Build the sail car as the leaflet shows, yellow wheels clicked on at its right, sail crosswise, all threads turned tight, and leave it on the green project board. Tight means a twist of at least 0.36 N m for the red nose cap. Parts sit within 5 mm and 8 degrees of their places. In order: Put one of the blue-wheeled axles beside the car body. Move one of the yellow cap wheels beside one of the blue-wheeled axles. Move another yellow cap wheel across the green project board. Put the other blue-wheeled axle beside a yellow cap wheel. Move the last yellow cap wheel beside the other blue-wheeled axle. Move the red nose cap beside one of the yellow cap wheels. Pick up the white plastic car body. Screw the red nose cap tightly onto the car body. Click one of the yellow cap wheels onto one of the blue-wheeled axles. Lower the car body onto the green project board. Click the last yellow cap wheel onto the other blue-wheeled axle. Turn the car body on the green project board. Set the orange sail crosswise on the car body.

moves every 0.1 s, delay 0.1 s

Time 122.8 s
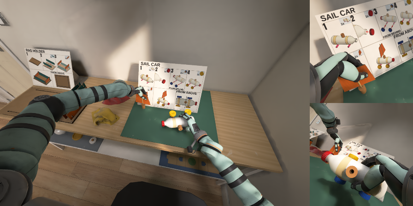C548 R534638336453571553495438578046t512511604i521570606m504569605e592617232 L482632378549587491482500402000t512468604i520459605m506457605e410571306 E511542

R502495495468502498500
R502496494468502498500e519475537
R502497494468502498500
R503497496467502498500
R503497496467502498500
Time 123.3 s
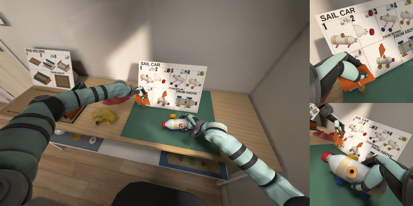C548 R535638332457590505498493600046t512511604i521570606m504569605e600605250 L482632378549587491482500402000t512468604i520459605m506457605e409571305 E511542

R503497496468502498500t506537488 Lt502487495
R503498496468501498500
R502500496470501499500
R502503497474502499500
R502507498482501499500
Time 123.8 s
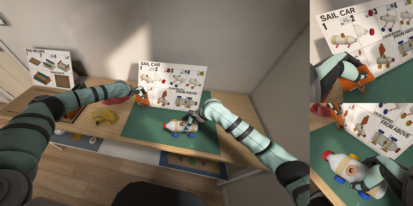C548 R536638328459580456502549587046t514511604i521570606m504569605e597594267 L482632378549587491482500402000t513467604i520458605m506457605e409571305 E511542

R501511498490501499500
R500513498t502537488
R501511498499500500500
R501507499
R500503499
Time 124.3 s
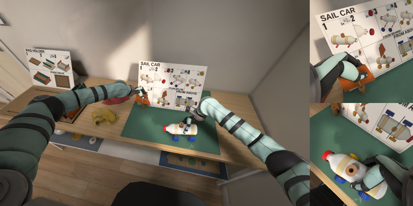C548 R537645327459573445503561579046t514511604i521570606m504569605e593594269 L482631378549587491482500402000t513467604i520458605m506457605e409571305 E511542

hold
R500499499
hold
hold
hold
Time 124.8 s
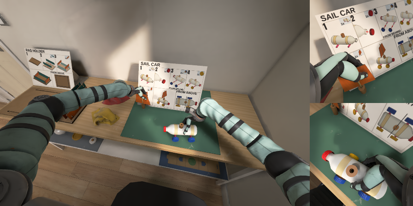C548 R537645327459573445503561579046t513511604i521570606m504569605e593595269 L482632378549587491482500402000t513467604i520458605m506457605e409571305 E511542

hold
Rt501531492i498484498m500486497
Rt500512498i499494499m500494499
Rt500499500i500501500m500501500
Ri501501500m500501500
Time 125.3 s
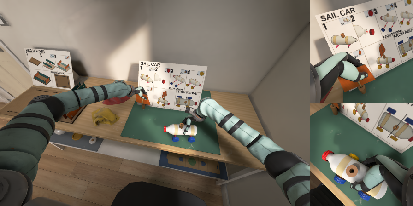C548 R537645327459573445503561579049t513509604i520572605m504570605e593595269 L482632378549587491482500402000t513467604i520458605m506457605e409571305 E511542

Rt501499500i501501500m500501500
Rt500499500i500502500m500502500
Rt500496500i500505500m500505500
Rt500489500i500511500m500511500
Rt500485499i500514499m501514500
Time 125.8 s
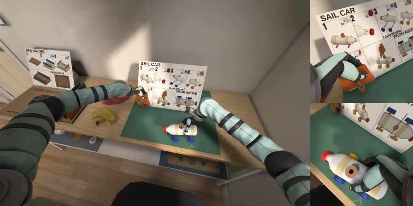C548 R537645327459573445503561579061t513504605i521578606m504576605e593595269 L482632378549587491482500402000t513467604i520458605m506457605e409571305 E511542

Rt500490500i500509500m501509500
Rt500496500i499502500m501503500
Ri499497501
Ri500497500m500499500
R502495502i500499499
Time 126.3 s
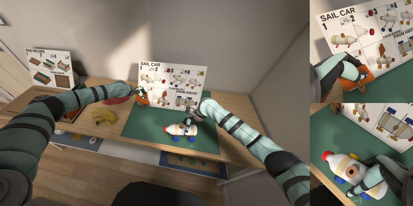C548 R537645327459573445503561579077t513494604i520583606m505584605e593595269 L482632378549587491482500402000t513467604i520458605m506457605e409571305 E511542

R505491505i500501499
R509484509
R512477513501502500500
R518471513505507500500
R524467512510512499500
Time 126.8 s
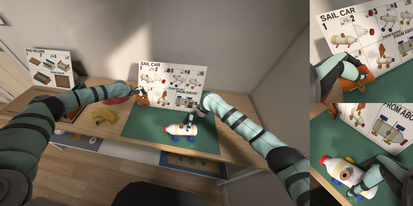C548 R542636333457575450507559581075t513495605i519580607m505584605e597589271 L482632378549587491482500402000t513467604i520458605m506457605e410571305 E511542

R529467510516517500500
R532470508520522501500
R533478506523524501500e524509465
R533485506525523501500e517516462
R531492506525520502500e510521462
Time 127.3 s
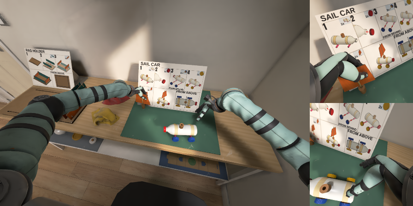C548 R557624340446584494537530588075t513495605i519580607m505584605e611591255 L481632378549587491482500402000t513467604i520458605m506457605e409571305 E511542

R529499506524518502500
R522504504520514501500
R514505502514509501500
R507503501508504500500
hold
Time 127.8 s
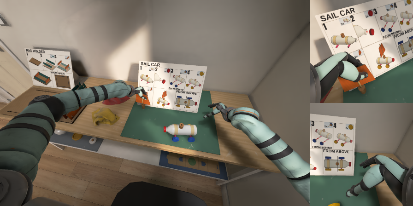C548 R569624345448577537558500582075t513495604i519580607m505584605e611600242 L481632378549587491482500402000t513467604i520458605m506457605e409571306 E511542

R500500499
hold
hold
L500494499
L500489499
